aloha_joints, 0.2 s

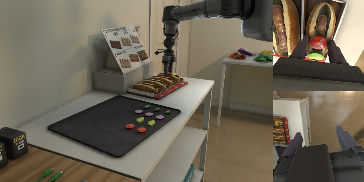R joints 160 26 -127 113 -68 55 -163, 391 -158 523, 0 0 -100, -50 -87 0, 94. L joints 81 33 -107 62 -67 3 -20, 586 305 76, 1 0 -100, 63 -78 1, 55. Torso joints 639. Base. Camera -1037 1004 529, 91 -26 -32, -28 -96 0
[1.420, 0.568, -1.861, 1.077, -1.177, 0.055, -0.354, 0.58, 2.791, 0.460, -2.220, 1.971, -1.187, 0.967, -2.851, 1.00, 0.639, 0.000, 0.000, 0.000]

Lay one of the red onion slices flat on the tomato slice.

[1.437, 0.576, -1.855, 1.088, -1.202, 0.064, -0.353, 0.58, 2.791, 0.460, -2.220, 1.971, -1.187, 0.967, -2.850, 1.00, 0.639, 0.000, 0.000, 0.000]
